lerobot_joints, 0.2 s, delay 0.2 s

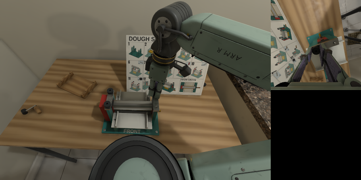R joints 90 112 -62 133 -55 93 162, 511 -70 982, 0 0 -100, -93 36 0, 24. Torso joints 617. Base. Head 2 52. Camera 231 2 1339, 62 2 -79, 3 -100 0
{"j1.pos": 89.5, "j2.pos": 112.2, "j3.pos": -62.1, "j4.pos": 133.0, "j5.pos": -54.8, "j6.pos": 93.3, "j7.pos": 161.5, "grip.pos": 20, "t1.pos": 616.9, "forward.pos": 0.0, "left.pos": 0.0, "turn_left.pos": 0.0, "pan.pos": 1.6, "tilt.pos": 52.0}

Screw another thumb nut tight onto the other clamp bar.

{"j1.pos": 89.7, "j2.pos": 112.4, "j3.pos": -62.4, "j4.pos": 133.0, "j5.pos": -54.8, "j6.pos": 93.0, "j7.pos": 166.6, "grip.pos": 16, "t1.pos": 617.7, "forward.pos": 0.2, "left.pos": 0.0, "turn_left.pos": 0.0, "pan.pos": 1.5, "tilt.pos": 52.0}
